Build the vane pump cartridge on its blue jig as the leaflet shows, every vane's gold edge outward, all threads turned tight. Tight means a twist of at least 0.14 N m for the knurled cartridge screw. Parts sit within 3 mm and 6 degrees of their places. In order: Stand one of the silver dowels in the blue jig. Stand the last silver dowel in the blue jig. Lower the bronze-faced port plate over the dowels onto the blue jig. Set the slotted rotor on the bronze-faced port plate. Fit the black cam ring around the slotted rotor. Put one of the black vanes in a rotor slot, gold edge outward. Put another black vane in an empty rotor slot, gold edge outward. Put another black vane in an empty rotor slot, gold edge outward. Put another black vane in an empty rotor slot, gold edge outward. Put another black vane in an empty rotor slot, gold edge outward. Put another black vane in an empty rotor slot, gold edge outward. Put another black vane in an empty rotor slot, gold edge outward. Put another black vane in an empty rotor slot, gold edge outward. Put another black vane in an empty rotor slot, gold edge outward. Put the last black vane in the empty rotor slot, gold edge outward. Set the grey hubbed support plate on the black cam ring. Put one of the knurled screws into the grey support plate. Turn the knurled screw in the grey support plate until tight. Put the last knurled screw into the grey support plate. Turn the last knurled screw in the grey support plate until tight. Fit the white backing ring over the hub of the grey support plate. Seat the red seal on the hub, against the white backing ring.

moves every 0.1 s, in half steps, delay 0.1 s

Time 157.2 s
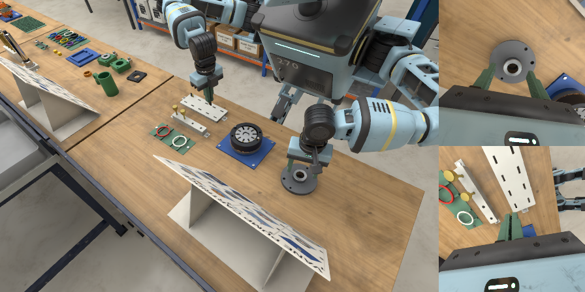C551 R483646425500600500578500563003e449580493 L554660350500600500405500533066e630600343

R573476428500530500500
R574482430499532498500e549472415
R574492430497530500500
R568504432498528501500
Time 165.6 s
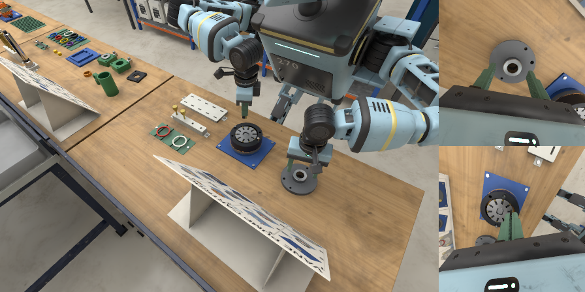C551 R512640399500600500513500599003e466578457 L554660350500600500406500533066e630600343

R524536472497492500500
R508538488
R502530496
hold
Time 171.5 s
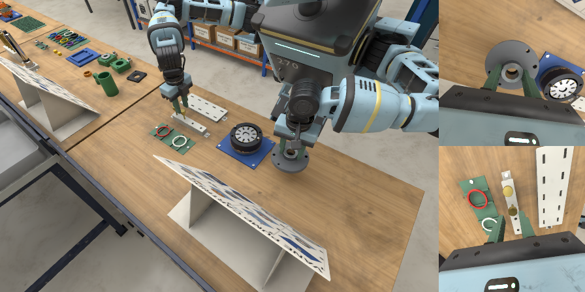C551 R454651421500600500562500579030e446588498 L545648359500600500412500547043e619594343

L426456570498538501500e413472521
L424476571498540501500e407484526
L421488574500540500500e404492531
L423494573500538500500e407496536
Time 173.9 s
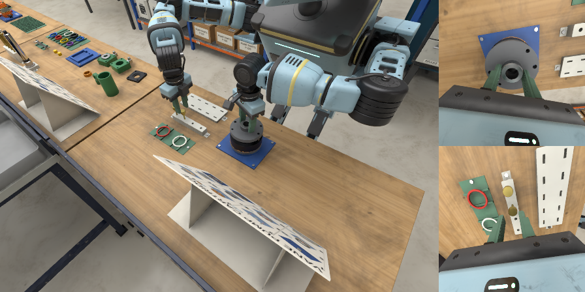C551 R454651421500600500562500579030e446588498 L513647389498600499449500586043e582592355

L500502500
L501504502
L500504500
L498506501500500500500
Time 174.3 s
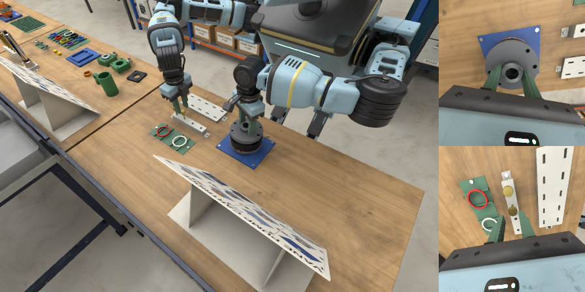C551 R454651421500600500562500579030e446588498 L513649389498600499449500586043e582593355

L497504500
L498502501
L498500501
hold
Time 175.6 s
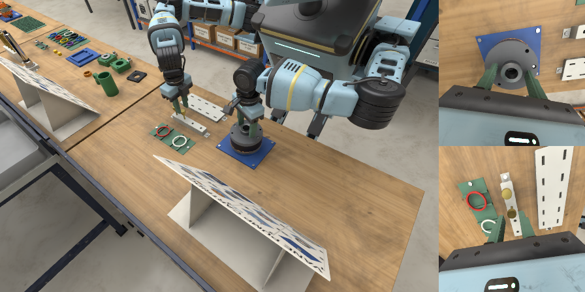C551 R454652422500600500562500578030e446588498 L513651389498600500449499586059e582594355

R502510499 L502488499
R502516499 L503470497498500501500
R500518500 L512450490498498501500
R500518500 L527440480499494498500
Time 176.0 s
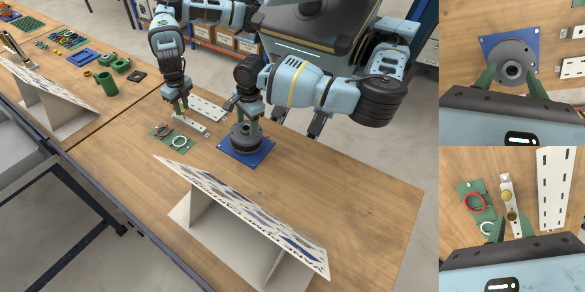C551 R454654422500600500562500578030e446589499 L513648389498600499449499586064e582593355

R501512502 L552456459500488497500
L574478438502484499500
L584490429502482499500e598494465
L587490429502482499500
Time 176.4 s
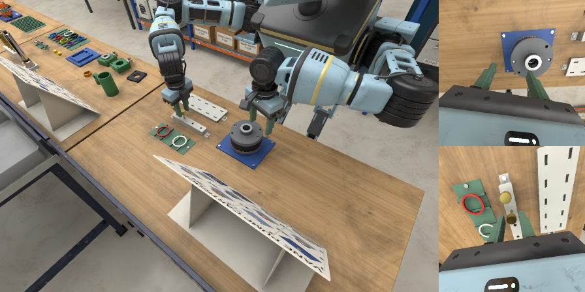C551 R454657422500600500562500578030e445590498 L526638378499600499441500580064e594589350

L586490431502482499500
L584490432500482497500
L584490429500482497500
L583490431499484498500
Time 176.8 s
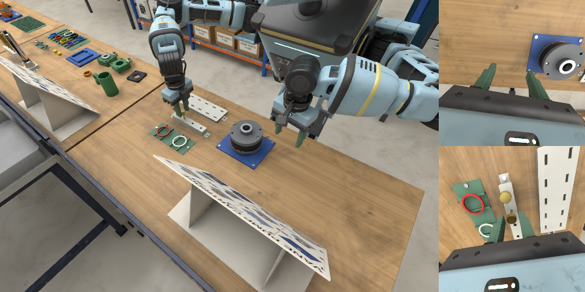C551 R454657422500600500562500578030e445590499 L542636365499600500431500573064e616590345

L578496437499484498500e585506502
L566504448500486500500e572508505
L540516467502492499500e544514502
L518524485e521512500
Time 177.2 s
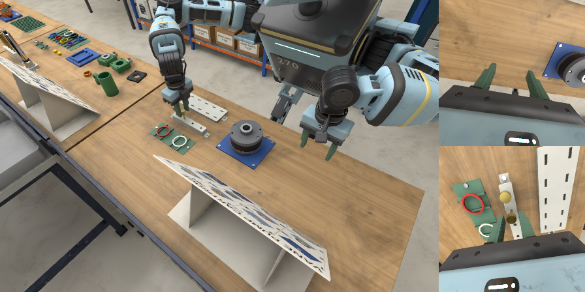C551 R454657422500600500562500578030e445590498 L560636351499600500423500564064e634592344

L506518495499498498500
hold
R500500500 L499502498500500500500
hold
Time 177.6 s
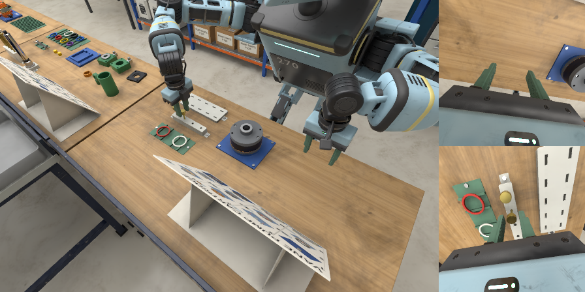C551 R454657422500600500562500578030e445590498 L561639350500600500422500563064e637593344

L500500500
hold
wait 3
R499498498500500500470
hold
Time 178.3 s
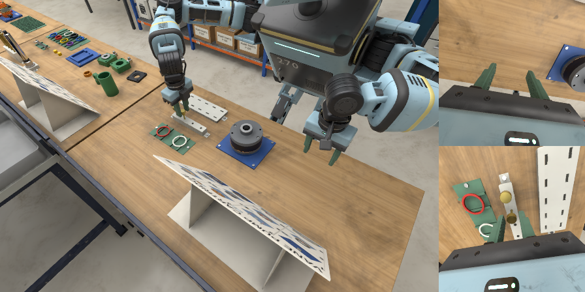C551 R454657422500600500562500578030e445590498 L561639349500600500422500563064e637594344

R500500500
hold
R500498500
R500484500
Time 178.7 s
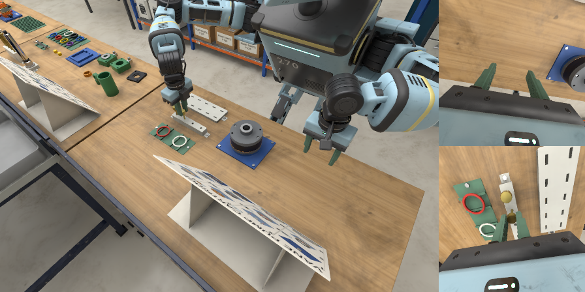C551 R454657422500600500562500578019e445590498 L561639349500600500422500563064e637594344

R500466500
R500440500
R502422499e508468501
R506412498501496502500e512460498
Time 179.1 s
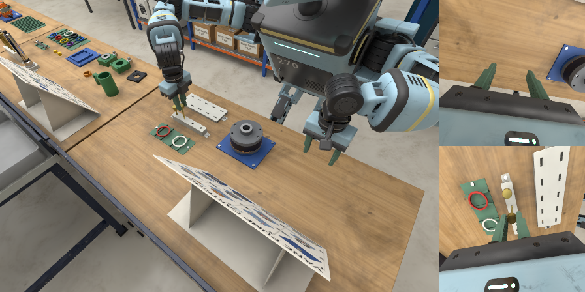C551 R454650422500600500562500578019e446588499 L561639349500600500422500563064e637594344

R516418494501486502500e512464493
R540438482500462500500e512472480
R566462470500438500500e512480464
R586474462500420500500e514484449
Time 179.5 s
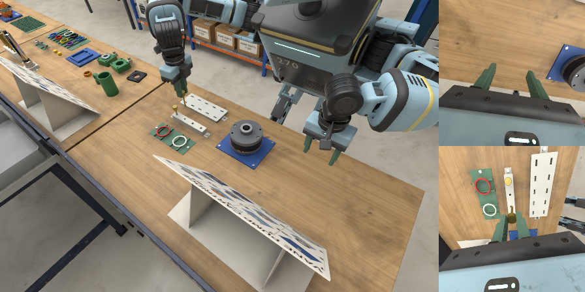C551 R460632419500600500546500589019e448580497 L561639350500600500422500563064e637594344

R596478459502410499500e518484441
R597478457502408499500e523486434 L500500500
R597478457500408500500e526488431
R596480459500408500500e529492432
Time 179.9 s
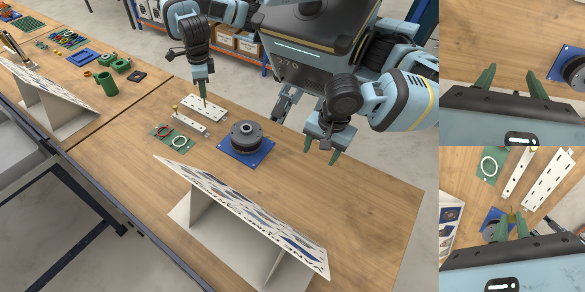C551 R480627410499600500480500598019e452577484 L561639349500600500422500563064e637593344

R597482457502406499500e535494426
R599492456502406499500e538502424
R599498456499406498500e542504426
R597504457499406498500e548504426
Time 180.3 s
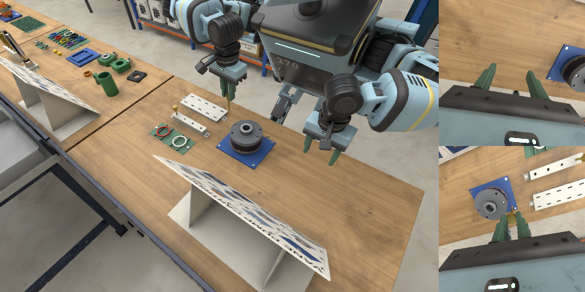C551 R502624401500600500421499562019e460576468 L561639349500600500422500563064e637594344

R596506459500408500500
R584510463500420500500
R566518473500438500500
R541530484500460500500
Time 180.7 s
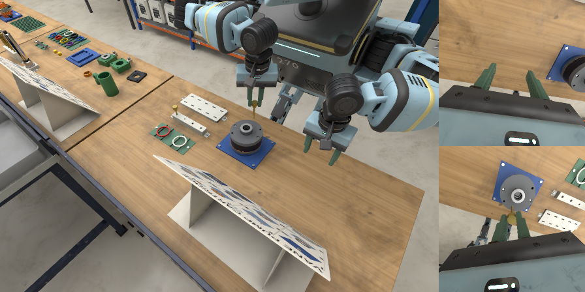C551 R521626392500600500400500503019e470578452 L561639349500600500422500563064e637593344

R519542492500482500500
R506544498499494498500
R499536498
R497520500500500500500
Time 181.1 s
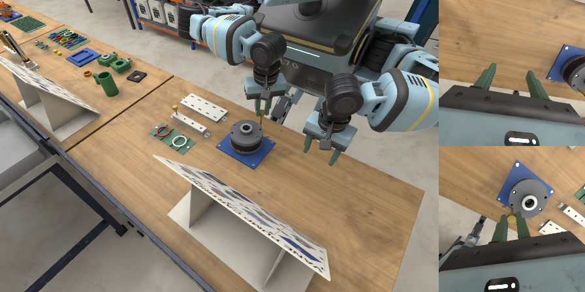C551 R525634391500600500401500489019e473583447 L561639349500600500422500563064e637593344

hold
hold
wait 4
R501502502
R504504502
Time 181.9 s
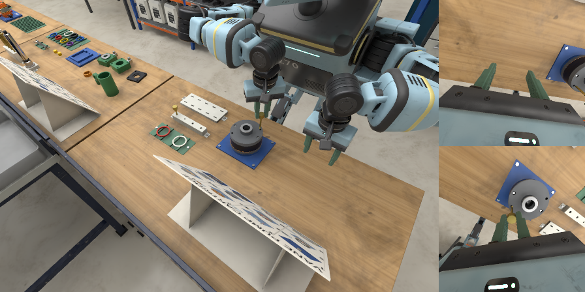C551 R525636391500600500401500489019e472584447 L561639349500600500422500563064e637593344

R504506502
R501508502
R498508501
R497508500
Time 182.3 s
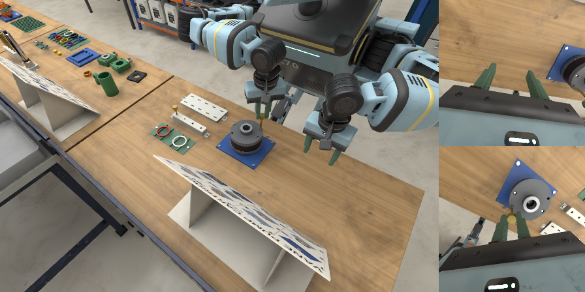C551 R526637391500600500401500489019e472585447 L561639349500600500422500563064e637593344

R498510501e500500500
R498510501e498500501
R498508501e498500501
R498508501
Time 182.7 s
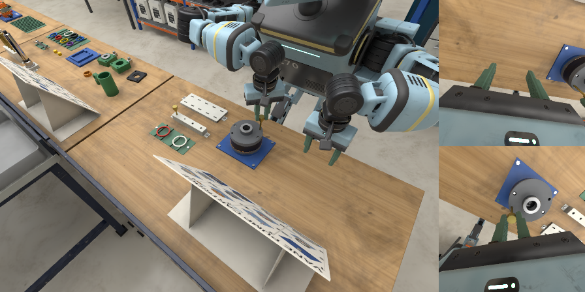C551 R525639391500600500401500489019e472585447 L561639349500600500422500563064e637594344

R500508500
R502506499
R503504497
R505504496
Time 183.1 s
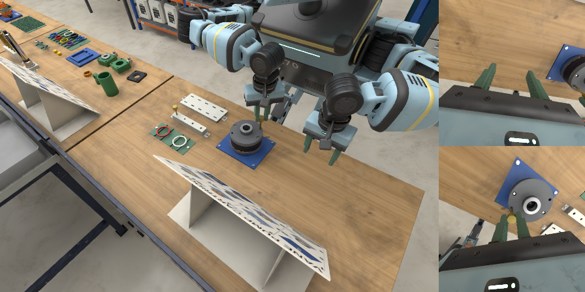C551 R525640391499600500401499489019e472585447 L561639350500600500422500563064e637593344

R505506496
R503508497
R502510499
R502510499
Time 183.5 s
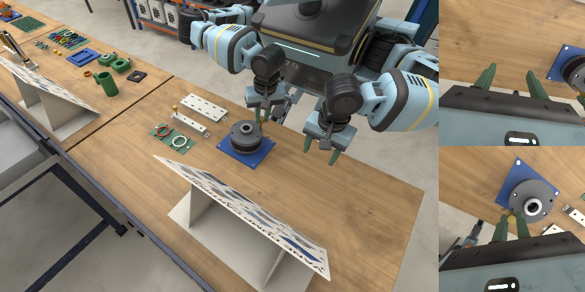C551 R526641391499600500401499489019e472586446 L561639349500600500422500563064e637593344

R502510499
R503510500
R503508500
R500504500
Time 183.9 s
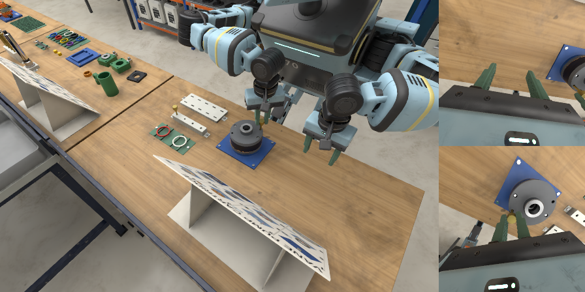C551 R526644391499600500401499489019e472587446 L561639349500600500422500563064e637593344

R498500501
R497500503
R497502503
R498506501
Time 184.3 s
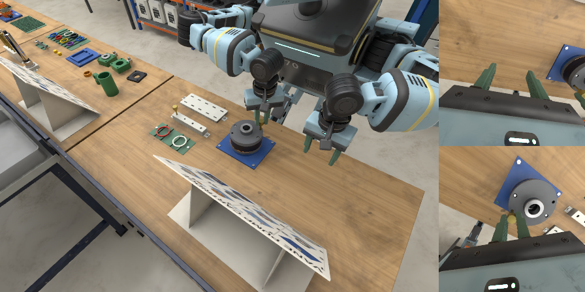C551 R525644391500600500401500489019e471588447 L561639349500600500422500563064e637593344

R500510500
R502510499
R503510497
R502508499
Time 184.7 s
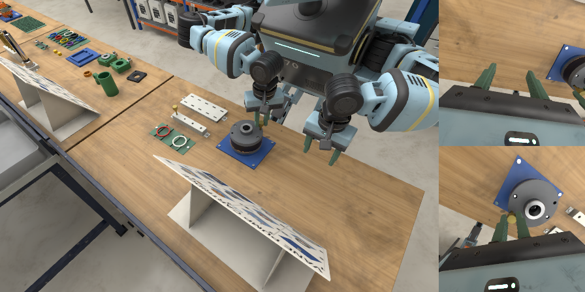C551 R526646391500600500401500489019e471589446 L561639349500600500422500563064e637593344

R500508500
R498510501
R500510500
R500510500
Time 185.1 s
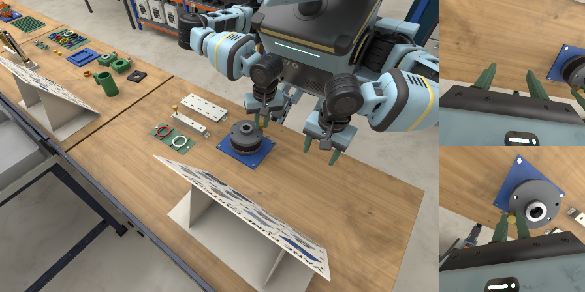C551 R525648391499600500401499489019e471590446 L561639349500600500422500563064e637593344

R503508500
hold
hold
R503506500500504497500
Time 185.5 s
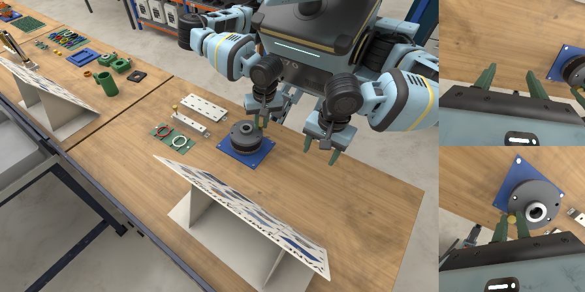C551 R525649391499600500401499489019e471590446 L561639350500600500422500563064e637593344

R503506500499528498500
R503506500500556500500
R503506500500580500500e503484503
R503506500500598500500
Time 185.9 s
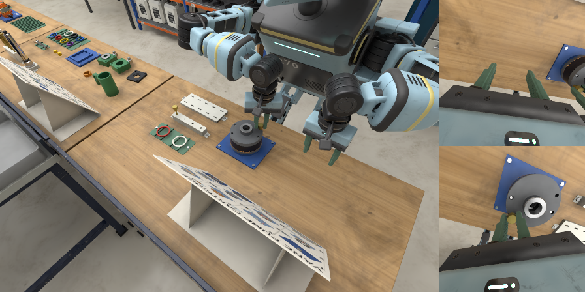C551 R525649391500600500400500510019e471590446 L561639350500600500422500563064e637593344

R503506500500606500500
R503506500499606498500
R503506500499604498500e506484500
R500506500500606500500
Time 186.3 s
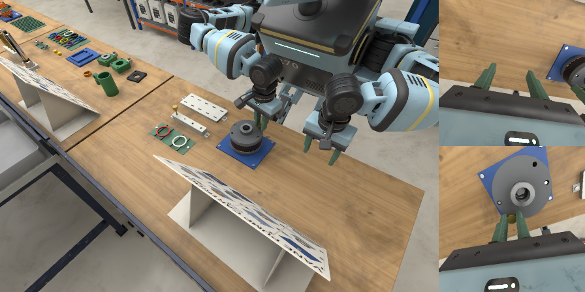C551 R525649391500600500442500581019e472586447 L561639349500600500422500563064e637594344

R500506500500606500500
R500506500500606500500e508476504
R500506500500606500500
R501506502498606501500
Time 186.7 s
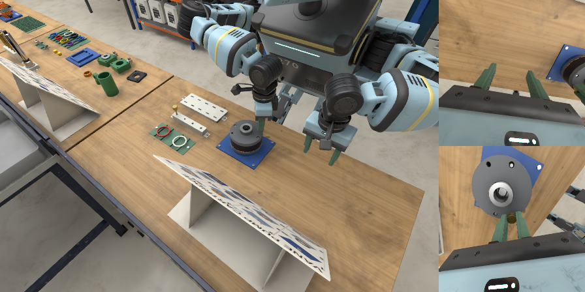C551 R525649391500600500516500599019e474581447 L561639350500600500422500563064e637594344

R501506502498604501500
R501506502500606500500
R501506502500606500500e513476503
R501506502500606500500
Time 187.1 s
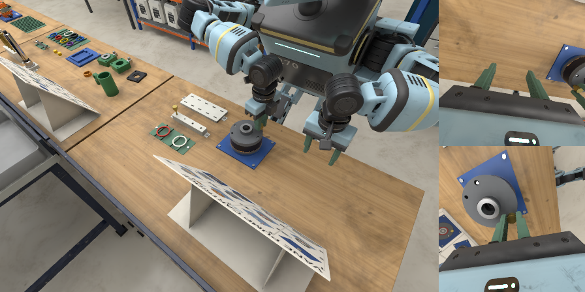C551 R525649391500600500581500558019e475577448 L561639349500600500422500563064e637594344

R501506502500606500500
R500506503500606500500e518470503
R501506502500606500500
R503506503500606500500
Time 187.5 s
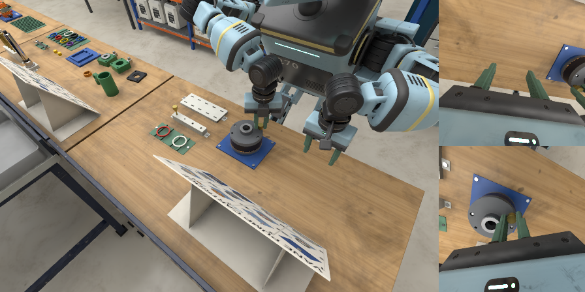C551 R525649391500600500599500484019e479571449 L561639349500600500422500563064e637594344

R503506503500606500500
R503506503500604500500
R503506503500604500500e533466501
R503506503500606500500
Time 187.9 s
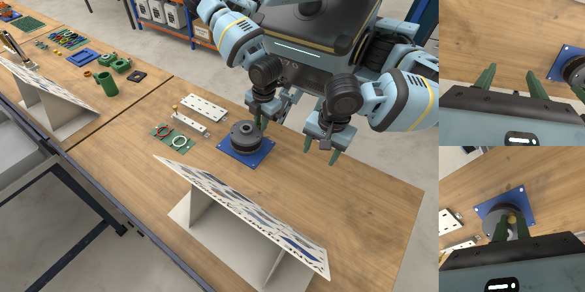C551 R525649391500600499559499419019e483565449 L561639349500600500422500563064e637594344

R503506503500604500500e520484499
R503506503500600500500e510496497
R503506503502590499500e500504497
R503506503502574499500e488516495
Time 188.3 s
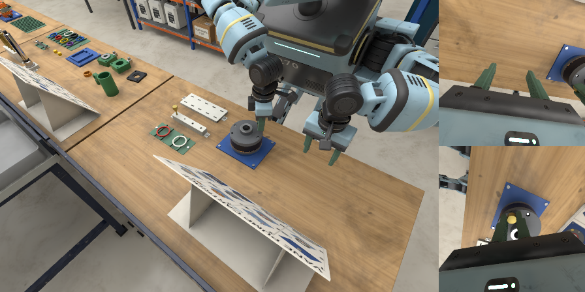C551 R525649391500600499496499400019e488560450 L561639349500600500422500563064e637594344

R503506503500546500500e486516496
hold
hold
hold
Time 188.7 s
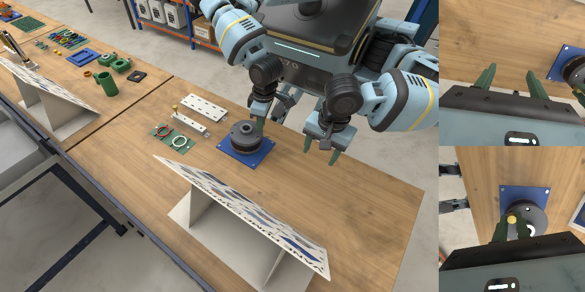C551 R525649391500600500461500408019e486562450 L561639349500600500422500563064e637593344

R500500500
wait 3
R501504502502470499510
R503506503502438499508
R501506502500412500500
R500500500500398500500
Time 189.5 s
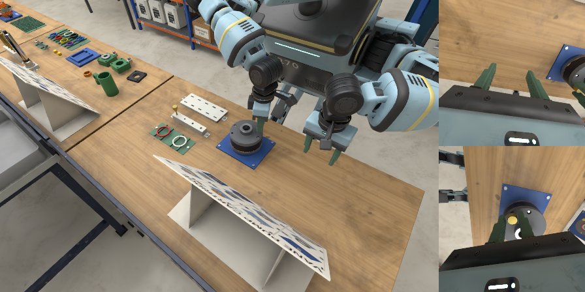C551 R525650391500600500483500401027e484565449 L561639349500600500422500563064e637593344

R500500500500392500500
R500500500500390500500
R500500500500390500500e485524497
R500500500500390500500
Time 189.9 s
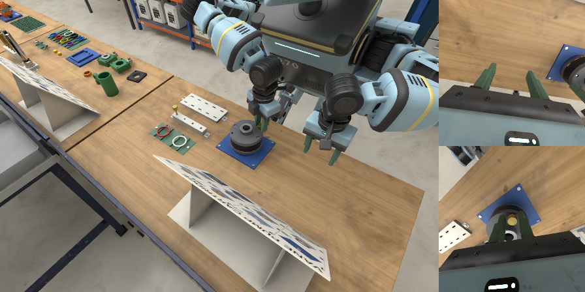C551 R525650391500600500558500419027e478572448 L561639349500600500422500563064e637593344

R502500499500392500500
R500502500501390502500
R500502500500390500500
R500500500502390499500e490522498
